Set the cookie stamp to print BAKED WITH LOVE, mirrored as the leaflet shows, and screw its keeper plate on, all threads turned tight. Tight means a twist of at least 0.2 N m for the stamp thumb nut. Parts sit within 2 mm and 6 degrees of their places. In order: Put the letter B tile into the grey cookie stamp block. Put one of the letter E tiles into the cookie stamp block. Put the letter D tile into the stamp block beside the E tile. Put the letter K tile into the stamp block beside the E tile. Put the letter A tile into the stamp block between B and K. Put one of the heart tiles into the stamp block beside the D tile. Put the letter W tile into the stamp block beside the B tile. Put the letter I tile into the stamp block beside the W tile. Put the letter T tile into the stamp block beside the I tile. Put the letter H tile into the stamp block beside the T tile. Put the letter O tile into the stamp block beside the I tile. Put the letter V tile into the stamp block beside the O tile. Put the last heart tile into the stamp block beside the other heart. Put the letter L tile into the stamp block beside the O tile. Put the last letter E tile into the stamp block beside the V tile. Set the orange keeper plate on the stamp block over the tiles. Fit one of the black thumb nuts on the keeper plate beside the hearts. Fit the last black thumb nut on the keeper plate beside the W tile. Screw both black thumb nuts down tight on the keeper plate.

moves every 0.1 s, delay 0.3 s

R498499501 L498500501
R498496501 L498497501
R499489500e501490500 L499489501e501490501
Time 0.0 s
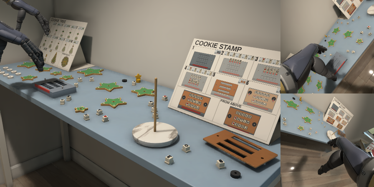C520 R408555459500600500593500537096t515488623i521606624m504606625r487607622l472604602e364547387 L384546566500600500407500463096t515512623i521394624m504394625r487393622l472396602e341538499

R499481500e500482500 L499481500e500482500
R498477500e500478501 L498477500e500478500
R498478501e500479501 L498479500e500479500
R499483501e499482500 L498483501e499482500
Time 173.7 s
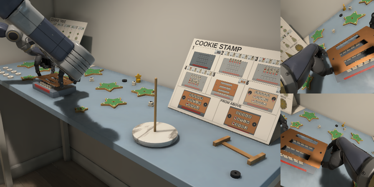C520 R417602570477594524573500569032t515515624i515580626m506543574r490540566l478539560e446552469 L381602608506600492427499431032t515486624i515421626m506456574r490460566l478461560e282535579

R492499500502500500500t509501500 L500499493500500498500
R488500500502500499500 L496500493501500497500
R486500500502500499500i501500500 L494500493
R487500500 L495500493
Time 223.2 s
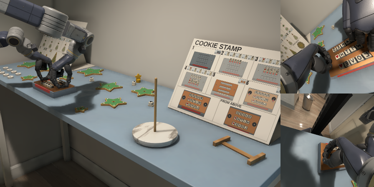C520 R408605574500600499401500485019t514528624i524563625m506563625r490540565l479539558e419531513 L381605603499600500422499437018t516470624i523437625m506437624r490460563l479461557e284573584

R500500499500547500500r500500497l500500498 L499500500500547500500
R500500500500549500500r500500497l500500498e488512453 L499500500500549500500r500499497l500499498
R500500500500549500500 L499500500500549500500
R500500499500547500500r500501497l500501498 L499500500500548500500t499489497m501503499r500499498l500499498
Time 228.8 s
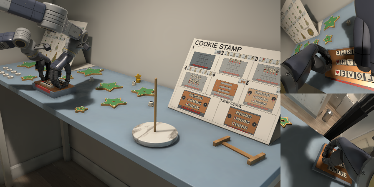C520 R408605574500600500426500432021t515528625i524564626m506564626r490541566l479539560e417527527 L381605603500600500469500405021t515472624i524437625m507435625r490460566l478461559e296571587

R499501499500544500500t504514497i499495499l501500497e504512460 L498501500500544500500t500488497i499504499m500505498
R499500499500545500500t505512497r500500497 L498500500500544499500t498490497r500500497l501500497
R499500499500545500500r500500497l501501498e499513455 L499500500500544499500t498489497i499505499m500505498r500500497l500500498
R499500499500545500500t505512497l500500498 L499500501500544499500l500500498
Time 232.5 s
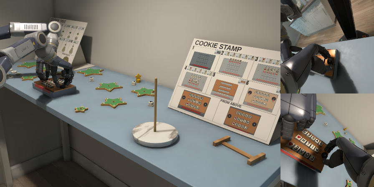C520 R408604574500600499561501579029t515524625i524568626m506568626r490540560l479539555e376567478 L381604603500600500514500599028t516475625i524432626m507431626r490458558l478459553e315555612

R500498500501453500500r500500502e544466513 L499500500500453500500r500500502
R501498502501453500500l500500501 L499500500500452500500r500500502
R499498502501451501500 L499500499500451500500l501500501
R499498502501449501500 L499500499500450500500
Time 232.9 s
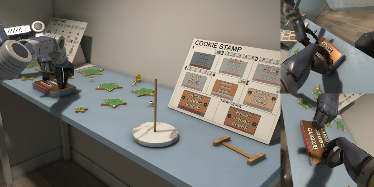C520 R408604574500600498485502599029t515525625i524568626m506569626r490540565l478539559e406546474 L381604603500600500438500579028t516475625i524432626m507431626r490459564l478460558e296568598

R499499501501449501500 L499500499501450500500l500501501
R498499501500451500500e516484549 L499500499501452500500
R498499501500454500500 L499500499501455500500
R499499500500455500500 L499500499501456500500
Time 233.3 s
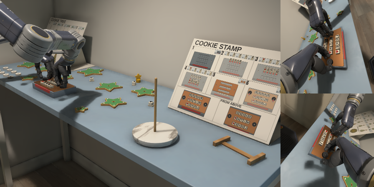C520 R409604574500600499422501563029t515525625i524568626m506569626r490540566l478539559e415540490 L381604603499600500401499515028t516475625i524432626m507431626r490460566l479460559e285573583

R499500500500455500500e502484547 L500501498501456500500
R499500500500454500500 L500501498500454500500l501500500
R499500500500453500500e495485544 L500500499500452500500
R499500500500459500500 L500499499501459500500
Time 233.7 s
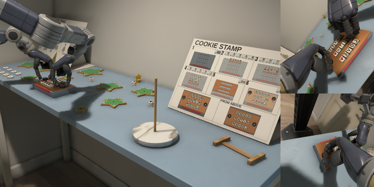C520 R408604574500600500400500498029t515525625i524568626m506569626r490540566l478539559e419533510 L381604603500600500414500449028t516475625i524432626m507431626r490460566l478461560e283573580

R499499500500469499500 L500499499501469501500
R499500499500482499500 L499500499500482501500
L499499499500493500500
R499499499
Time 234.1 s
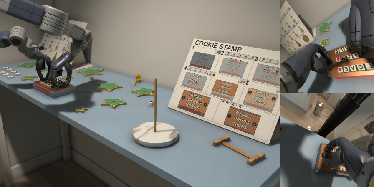C520 R408604575500600500418500443029t515525625i524568626m506569626r490540566l478539559e417529523 L381604603501600500456500410028t516475625i524432626m507431626r490460566l479461560e292572584

hold
Rt500504500i500497500m500497500 L499500500t499497500i500503500m500503500
R499501500t500506500i500494500m500495500 L499502500500500501500t499495500i500506500m500506500
R499503500t500506500m500495500 L498504500t500495500i500506500
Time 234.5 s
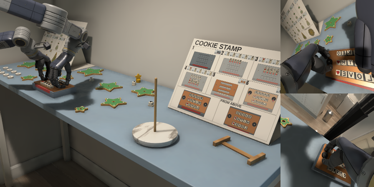C520 R408604574500600500428500430029t515525625i524568626m506569626r490540566l478539559e416528526 L381604603500600500472500404028t516475625i524432626m507431626r490460566l479461560e296571586

R499503499t500505500i500494500m501494500 L498503500t500495500i500506500m500506500
R499502499500501500500t500500499i500499500m501494500 L498503500500501500500t500499500i500502500m499502500
R499501499500508500500t500504499i500498499m500499499 L499502500500508500500t500495499i500503499m499503499l500500499
R499501500500519500500t501509497i499496498m499498498r500500499l501500499e503502490 L499502499500518500500t501490497i499504498m499504498r500500497l500500498
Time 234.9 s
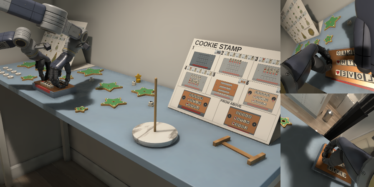C520 R409605574500600500428500431021t515529625i524564626m506564626r490540566l478539559e416529526 L381605603500600500472500404021t515472625i524437626m507435626r490460566l479461560e296571586

R500501500500531500500t501514496i499494498m499496497r500500497l501500497 L499501499499531501500t501487496i499506498m500505497l501500497
R499500499501540500500t502514497m500495498 L498501499499541501500t500487496r500500497
R498500499501544500500r500500497l501500497e505513460 L498501499500544499500r500500497l501499497
R499500499500544500500r500500497l501501498 L499501499500545499500r500500497
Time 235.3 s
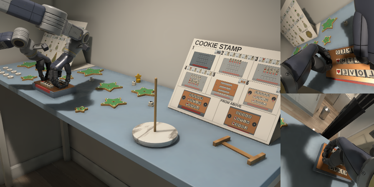C520 R409605574501600500416500446019t515529624i524563625m506563625r490540566l479539559e417530521 L381605603499600500455500411019t516471625i524438625m506437626r490460564l479461558e290572584

R499500499500544500500l501501498 L499501500500545500500t499489497r500500497l500500498
R499500500501544500500r500500497l500500498e494515455 L499501500500544499500t500489497r500500497l500500498
R499500500501545500500 L499501500500546499500
R499500500500548500500t503513496i499494498r500501497l500500498 L499501500500549500500r500499497l500499498
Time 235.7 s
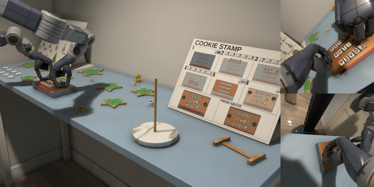C520 R409605574501600499400501508018t514530625i524563625m506563625r490540562l479540555e418536502 L381605603499600500410499457018t515471624i524438625m506437625r490460561l479460555e283573579

R499500500500550501500e482514455 L499501500500551500500
R499500499500550500500 L499501500499552500500
R499500499500549500500t503512497r500501498l500501499 L499501500499550500500m500504499r499499499l500499499
R498500500500546500500 L499501500500547499500
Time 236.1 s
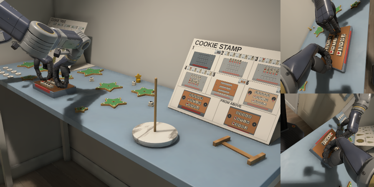C520 R409605574501600499430501571018t515530624i524563625m506563625r490541558l479540553e412542482 L381605603499600501403499525018t515471624i524438625m506437625r490459558l479460552e288572587

R498500500500544500500 L499501500500546499500
R498500500500545500500m500494498r499501499l500501499e455537496 L499501500500545500500t499488497r500498499
R498500501500545500500 L499501500500545501500
R499500501500545500500 L499501500500546500500
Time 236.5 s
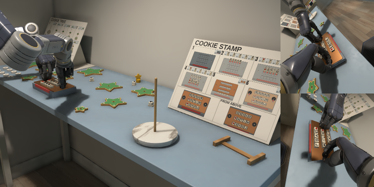C520 R409605574500600499493501600018t515530624i524563625m506564625r490542557l479541551e401550471 L381605603501600501444499583018t516471624i524438625m506437625r490458556l478459551e300566602

R499500500500544500500 L500501500500544500500
R499500500499542499500 L500501500500542500500
R499499500499536499500 L500501500500537500500
R499500500499530500500e463512532 L500501500500530500500
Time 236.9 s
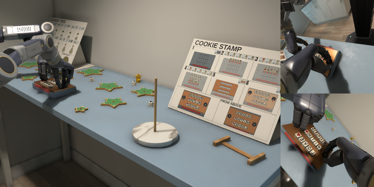C520 R409605574499600501557500582019t515529625i524562625m507563625r490542556l478542551e377566477 L380605603501600501508499600019t516471624i524438625m506437625r490457556l478459551e315555611

R498501499499524500500 L500501500500524500500
R498502498498519500500t504515496i499497500m499497499r500501500 L500501500500519500500t498488497
R498502499499511500500t505516496 L500500499500512500500
R499501499499504500500i499496499m500496498
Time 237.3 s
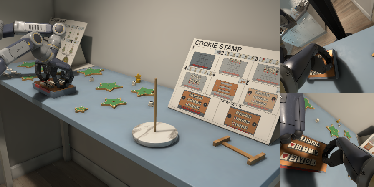C520 R409605575500600501588500548019t515528625i524560625m507562625r490542556l478542551e363572488 L380605603500600500552500586018t516471624i524438625m506437625r490457556l478459551e324549612

Rt504514496m500496498
L499501499500501499500
hold
hold
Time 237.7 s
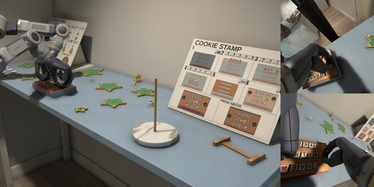C520 R409605574500600501595499531018t516529625i524561625m506562625r490543556l478542551e363572491 L380605603500600500566500575018t515471624i524438626m506437625r490457556l478459551e328546611

R499500499t503512497m500497499 L500499499t498490497i499505498
R498498499499498500500t501505499i500499500m500499500 L500497499500499500500t499496499i500502499m500501499
R498497499499490501500t500499500i500501500m500501500 L500495499500490500500t500501500i500499500m500499500
R499497499499481501500t500498500i500502500m500502500e491500493 L500495499500481500500t500502500i500498500m500498500
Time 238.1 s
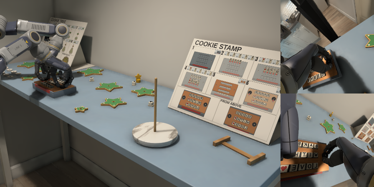C520 R409605574500600501595500531018t516529625i524561625m506562625r490543556l478542551e363572491 L380605603500600500567500574018t515471624i524438625m506437625r490457556l478459551e328546611

R499498499500472500500t500495500i500504500m500504500e510496481 L499496499500472499500t500503500i500497500m500497500
R499500498500465499500t500495500i500506500m500505500r500499502l500499501 L499499499500466499500t500505500i500496500m500496500
R499502497499460500500m500504500r500500504l501498505 L499500499500460500500t500503500i500495500r500501502l500501502
R498502497499454501500t499499500i500504500m500503500r500499504l500499504 L499500500500455500500m500498500r500502504
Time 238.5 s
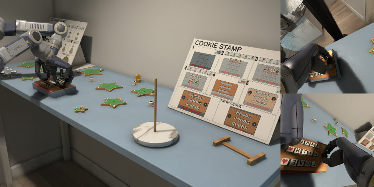C520 R409603575500600501584500554022t516527625i524563625m506564625r490543556l478542551e363572488 L381604603501600500545500589023t515473624i524435625m506434625r490457556l478459551e322550612

R498501498500451501500r500497504l501498504 L499500500500452500500i499499500r500503505l501502505
R499500499500451501500r500497504l500499504e562461484 L498500500500452500500r500501506l501501503
R500499499500452500500r500499505l501499504 L498500499500452500500r500500504
R501499500501451500500 L499500499500451500500r500499503l500500502
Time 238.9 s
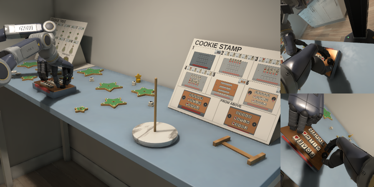C520 R408604574500600499533501595030t515524625i524569625m506568625r490541561l478540555e386561473 L381604603500600501481500598030t515476624i524431625m506431625r490459559l478460554e308561607

R501499501501450501500 L499500500500450500500r500500502
R501498501500448501500 L499500500500449500500r500500502
R499497502501446501500 L499500500500447500500l500500502
R498498502501448501500 L499500499501449500500r500501501
